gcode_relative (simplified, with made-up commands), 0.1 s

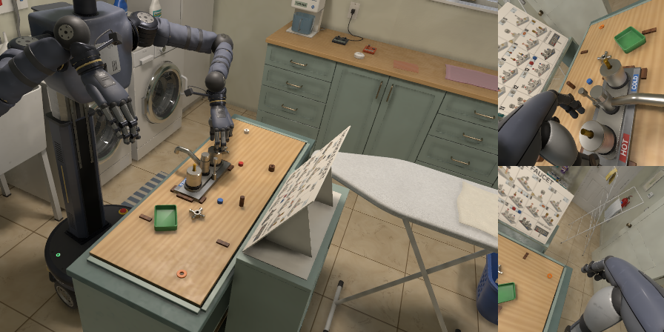R 529 -306 1258, 0 0 -100, 100 0 0, 96, tips 15 -12 123, 21 106 124, 4 106 125, -13 107 122, -28 104 102. L 495 158 975, 0 0 -100, -81 58 1, 66, tips 15 -6 124, 23 -87 125, 7 -87 125, -10 -40 66, -21 -39 60. Base. Camera 1193 -857 1774, -39 72 -58, 83 55 12

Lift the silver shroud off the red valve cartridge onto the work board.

T2 G91 G1 X-0.3 Y0.0 Z-8.3 A0.0 B0.0 C0.0 S55.3
T2 M100 (thumb) 0.0 -6.0 0.0
T2 M100 (index) 0.0 6.1 0.0
T2 M100 (middle) 0.0 6.0 0.0
